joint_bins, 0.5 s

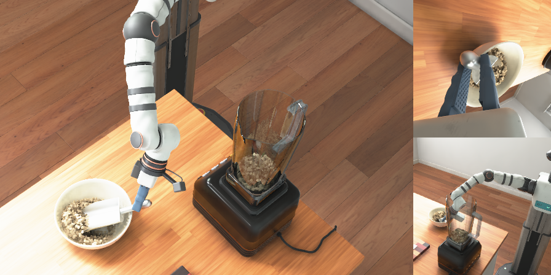R joints -58 119 57 -72 36 -36, 408 -606 127, 13 -53 -84, 43 -73 52, 21. Torso joints 899. Camera 1046 -1168 1661, -36 45 -82, 71 70 8

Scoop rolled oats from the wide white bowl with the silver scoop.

133 122 131 110 128 126 0 128
